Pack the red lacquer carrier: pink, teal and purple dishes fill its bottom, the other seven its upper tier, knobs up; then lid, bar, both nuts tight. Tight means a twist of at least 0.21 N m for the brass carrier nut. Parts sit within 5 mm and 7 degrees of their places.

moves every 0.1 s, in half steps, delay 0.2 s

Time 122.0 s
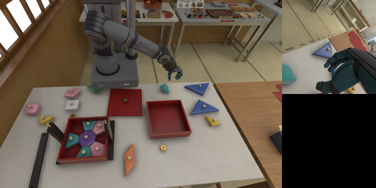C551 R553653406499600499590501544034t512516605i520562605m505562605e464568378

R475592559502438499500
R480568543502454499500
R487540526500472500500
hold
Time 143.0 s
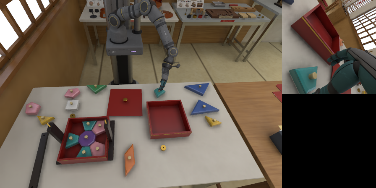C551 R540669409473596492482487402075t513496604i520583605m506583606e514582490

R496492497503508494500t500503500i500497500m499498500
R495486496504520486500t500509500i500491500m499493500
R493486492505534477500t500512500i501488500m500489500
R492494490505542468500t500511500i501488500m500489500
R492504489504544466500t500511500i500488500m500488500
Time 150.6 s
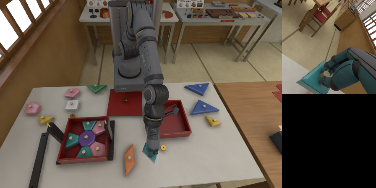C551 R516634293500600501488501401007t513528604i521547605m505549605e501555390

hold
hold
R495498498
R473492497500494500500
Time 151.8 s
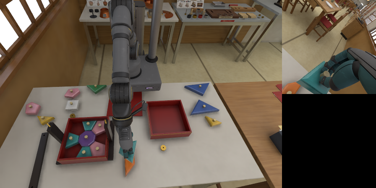C551 R487633295500600500513500401007t513528604i521547605m505548605e480553391

R352574551497478499500
R377576567497480499500
R407578585497484499500
R450572600497488499500
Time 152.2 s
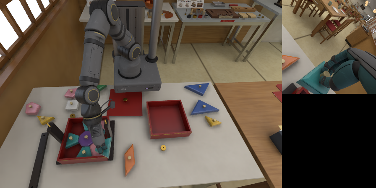C551 R463645302501600498527498404007t513528604i521547605m505548605e462558394

R482564601500492500500
R502550586500494500500
R508536564
R505520538
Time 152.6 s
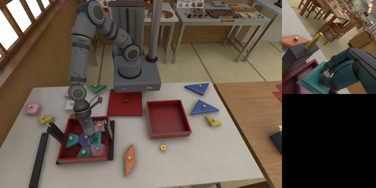C551 R454655316501600497533497406007t513528604i521547605m505548605e453560401

hold
hold
hold
hold
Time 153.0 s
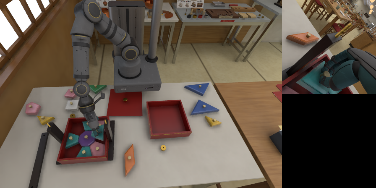C551 R455660324501600497534496406007t513528604i521547605m505548605e449561406

R502514499497502499500
R503528501495502498500
R505538502495502498500
R507538501
R509536500
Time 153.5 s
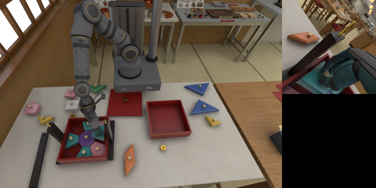C551 R455662324502600496534495406007t513528604i521547605m505548605e447562406

R506536499
R502538499
R502540499
R500538500
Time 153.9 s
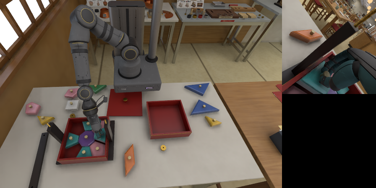C551 R456669324502600494533494406007t513528604i521547605m505548605e441569405

R500532500
R500520500
R502510499
hold
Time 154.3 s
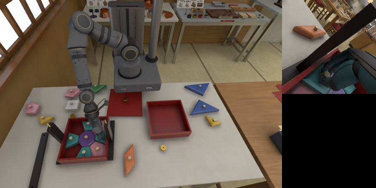C551 R456675324502600494533494406007t513528604i521547605m505548605e438573404

hold
hold
R500502500498502501500t500503499i499498499m500498499
Rt500501500i500501500m500500501
R500500500500504500500t500499500m500501500
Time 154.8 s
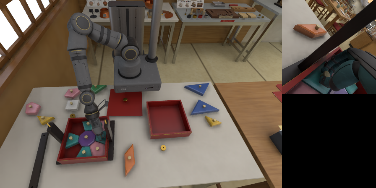C551 R457676324502600494533494406007t513528604i520547605m505548605e437574404

R499494498500504500500t500498500i500502500m500502500
R497478499500504500500t500497500i500502500m500502499
R490460503500504500500t500497500i500503500m500503500
R459454516500512500500t500491500i500512500m500510500
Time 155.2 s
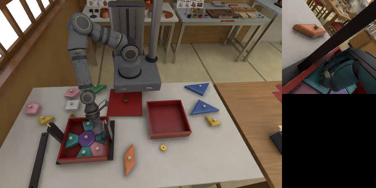C551 R457676324502600494531493405011t513526604i521549605m505550605e437574405

R422460532502524499500t500490500i500514499m500511500
R385470547502534499500t500494500i499510500
R363478557502540499500
R349482562503544501500
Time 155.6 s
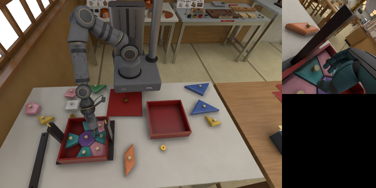C551 R446668328501600494520494402032t513517604i520562605m505561605e440568411

R343486563503546501500i500499500
R343490563503546501500
R343496563504546500500
R343502563504546500500
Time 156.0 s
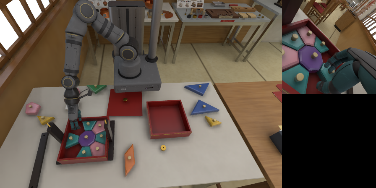C551 R424666337500600495499495400033t513517604i520563605m505562605e441566418

R340506563504546500500
R342510562504546500500
R343514563504546500500
R343514563504546500500
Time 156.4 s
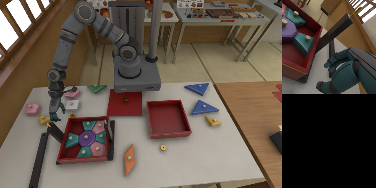C551 R395667349500600497470497405033t513517604i520562605m505562605e439568420

R343516563503546501500
R344516561503546501500
R346516560503546501500
R359514555503542501500
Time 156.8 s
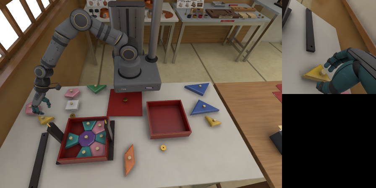C551 R368669360500600499446499416033t513517604i520562605m505562605e434575416

R377514547501536502500
R407512535501528502500
R435508522501520502500
R464506513
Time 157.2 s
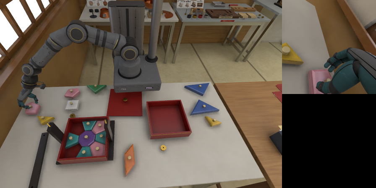C551 R347671369501600500429500430033t513517604i520562605m505562605e429587411

R484502504
hold
hold
hold
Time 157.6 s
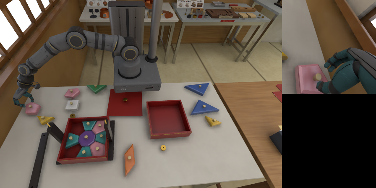C551 R342672370500600500426500433033t513517604i520562605m505562605e427591410

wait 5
R501520497t500504500i500495500m500495500
R503536496
R503542496i500495500m500495500
R501534497t500503500i500495500m500495500
